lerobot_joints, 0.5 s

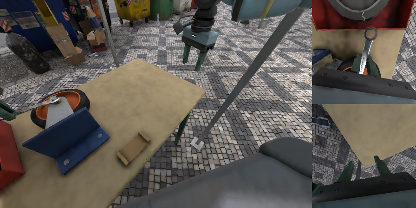R joints -21 141 57 85 118 -85 111, 568 -280 197, 0 0 -100, 96 27 0, 60. L joints 136 56 -99 82 -81 94 -46, 564 398 121, -3 -1 -100, 95 31 -3, 18. Torso joints 330. Base. Camera 210 -23 427, 63 -19 -76, -29 -96 0
{"right_j1.pos": -21.0, "right_j2.pos": 141.1, "right_j3.pos": 57.1, "right_j4.pos": 84.6, "right_j5.pos": 118.5, "right_j6.pos": -85.5, "right_j7.pos": 110.5, "right_grip.pos": 55, "left_j1.pos": 135.9, "left_j2.pos": 55.7, "left_j3.pos": -99.3, "left_j4.pos": 82.4, "left_j5.pos": -81.2, "left_j6.pos": 94.2, "left_j7.pos": -45.6, "left_grip.pos": 16, "t1.pos": 329.9, "forward.pos": 0.0, "left.pos": 0.0, "turn_left.pos": 0.0}

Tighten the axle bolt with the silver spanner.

{"right_j1.pos": -21.7, "right_j2.pos": 141.5, "right_j3.pos": 57.0, "right_j4.pos": 83.7, "right_j5.pos": 118.5, "right_j6.pos": -85.4, "right_j7.pos": 110.0, "right_grip.pos": 55, "left_j1.pos": 133.3, "left_j2.pos": 46.1, "left_j3.pos": -98.2, "left_j4.pos": 64.1, "left_j5.pos": -82.4, "left_j6.pos": 93.2, "left_j7.pos": -73.7, "left_grip.pos": 0, "t1.pos": 331.1, "forward.pos": 0.1, "left.pos": -0.1, "turn_left.pos": 0.0}
